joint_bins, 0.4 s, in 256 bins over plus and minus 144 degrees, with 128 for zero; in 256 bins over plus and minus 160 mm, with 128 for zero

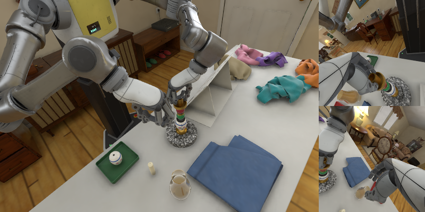R joints 34 61 -23 118 57 -78 30, 643 -338 1143, 0 0 -100, 96 30 1, 39, tips 14 23 134, 25 78 136, 7 78 136, -11 44 71. L joints 78 10 -66 58 111 -82 -81, 615 -127 1031, 0 0 -100, 74 67 0, 26, tips 15 -29 134, 25 -71 136, 7 -72 136, -11 -44 71. Torso joints 864. Camera 848 -565 1492, -44 56 -70, 85 51 -12

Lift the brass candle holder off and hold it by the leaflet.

128 128 128 128 128 128 128 95 128 128 128 128 128 128 128 128 128 128 128 128 126 138 123 148 120 149 162 16 129 113 123 127 136 125 127 136 125 128 128 126 128
